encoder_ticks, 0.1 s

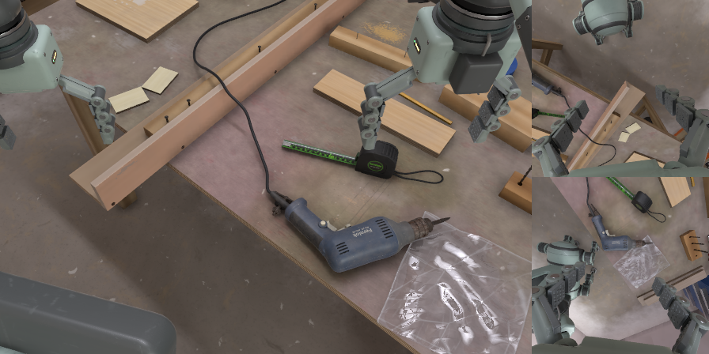R joints 3 140 13 80 140 -109 4, 401 -429 308, 0 0 -100, 0 -100 0, 116. L joints 145 15 -112 77 -38 98 -124, 481 17 252, 0 0 -100, 0 100 0, 116. Torso joints 198. Camera 69 -222 715, 58 -5 -81, -8 -100 0
2080,3640,2198,2958,3635,809,2089,116,3694,2217,771,2929,1611,3167,634,116,198

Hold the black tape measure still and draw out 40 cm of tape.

2080,3640,2198,2958,3635,809,2089,116,3694,2217,771,2929,1611,3167,634,116,198
